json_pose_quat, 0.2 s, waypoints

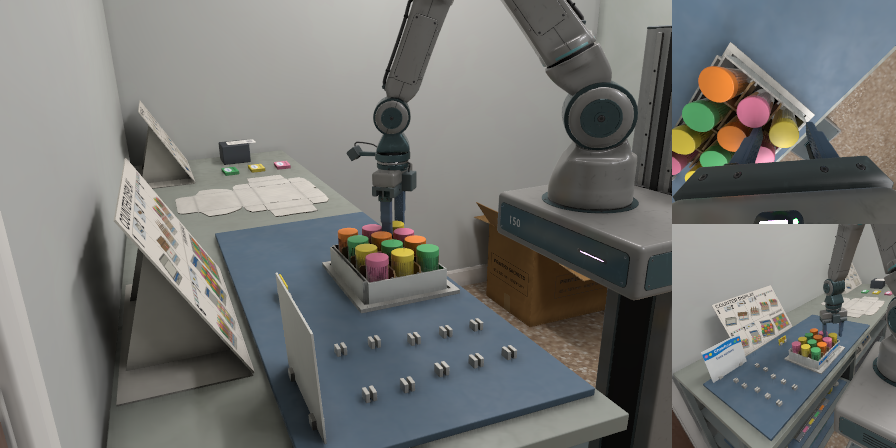R 368 -202 94, 0 0 -100, -72 -70 0, 62. Camera 827 777 467, -30 -90 -32, -94 34 -5
{"arm": {"position": [0.368, -0.202, 0.094], "rotation": [0.001, -0.921, 0.390, -0.001], "gripper": 0.062}}

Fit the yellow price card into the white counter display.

{"arm": {"position": [0.371, -0.201, 0.116], "rotation": [0.001, -0.922, 0.386, 0.000]}}
